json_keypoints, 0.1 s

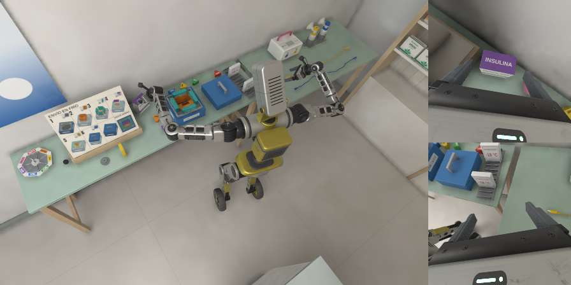R 411 -371 236, 51 44 -74, 65 -76 0, 107. L 551 607 152, 53 41 -74, 62 -79 0, 110. Base. Camera -578 619 1509, 43 -22 -87, -32 -94 8
{"right": {"points": [349.5, -423.3, 324.6, 369.2, -322.4, 235.7, 452.1, -419.3, 235.6]}, "left": {"points": [487.7, 558.0, 240.7, 591.0, 556.5, 151.8, 511.2, 658.5, 151.5]}, "base": [0.0, 0.0, 0.000]}

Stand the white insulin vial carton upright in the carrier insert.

{"right": {"points": [349.7, -423.2, 324.6, 369.4, -322.4, 235.7, 452.2, -419.2, 235.5]}, "left": {"points": [500.2, 567.6, 222.6, 603.4, 566.0, 133.5, 523.5, 668.0, 133.4]}, "base": [0.0, 0.1, 0.000]}
